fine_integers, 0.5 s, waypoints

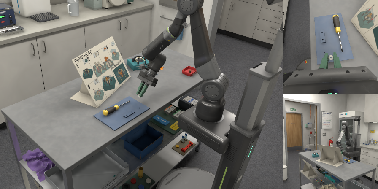R 403 200 80, -1 57 -82, 100 1 0, 15. Base. Camera -496 1096 901, 59 -60 -54, -68 -73 6
40315,19982,8009,-18610,-18816,-5836,1501,0,0,0

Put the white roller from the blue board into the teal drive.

54770,6557,11323,-21916,-15816,-6963,41,7,-3,2
